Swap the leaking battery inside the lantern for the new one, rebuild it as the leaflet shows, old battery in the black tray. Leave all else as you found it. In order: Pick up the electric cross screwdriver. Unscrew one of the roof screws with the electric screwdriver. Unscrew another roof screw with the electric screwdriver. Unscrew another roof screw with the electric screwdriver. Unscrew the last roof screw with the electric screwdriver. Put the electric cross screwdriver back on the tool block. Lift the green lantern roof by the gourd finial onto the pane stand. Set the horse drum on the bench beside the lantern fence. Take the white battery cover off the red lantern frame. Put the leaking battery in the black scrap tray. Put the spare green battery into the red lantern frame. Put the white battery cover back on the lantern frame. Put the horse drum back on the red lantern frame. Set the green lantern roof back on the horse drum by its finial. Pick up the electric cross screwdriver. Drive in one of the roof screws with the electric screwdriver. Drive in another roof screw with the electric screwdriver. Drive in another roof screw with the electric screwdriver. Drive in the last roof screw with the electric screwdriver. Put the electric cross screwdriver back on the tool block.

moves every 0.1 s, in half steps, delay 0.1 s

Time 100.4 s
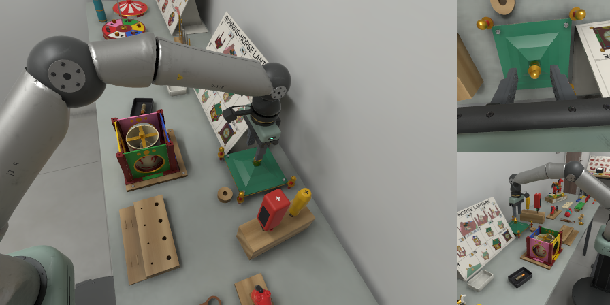C552 R529642364500600500465500594045e446564334

R523548509
R511558504
R506556500
R501546502
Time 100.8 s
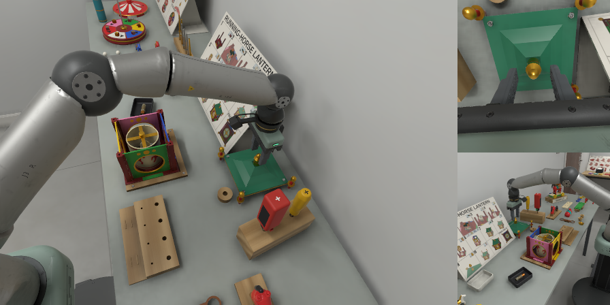C552 R534652366500600500465500594045e451571336

R498524501
hold
hold
R500500500500500500460
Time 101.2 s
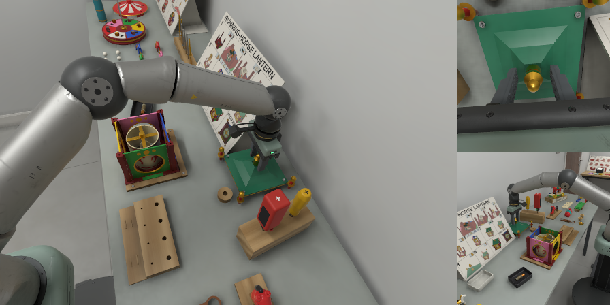C552 R534658366500600500465500594045e452573337

R500500500500500500460
R500500500500500500467
hold
hold
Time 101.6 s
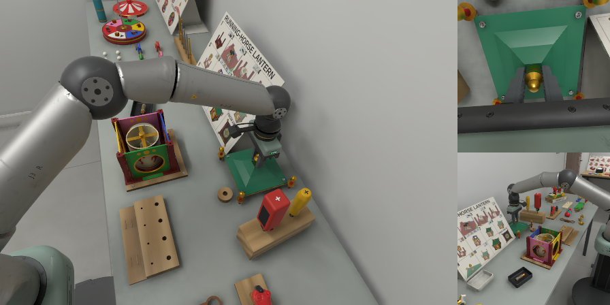C552 R534658366500600500465500594023e452573337

hold
R500482500
R500462497
R502436493
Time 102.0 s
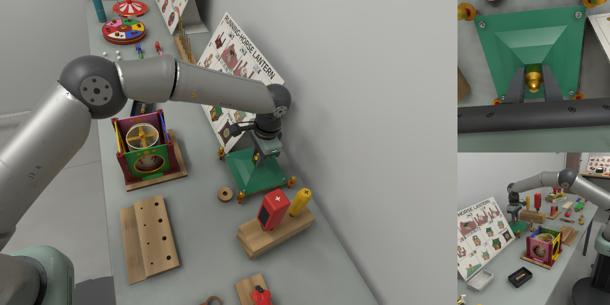C552 R534655366500600500465500594023e452573337

R502420487
R493410477
R480410470
R456414469
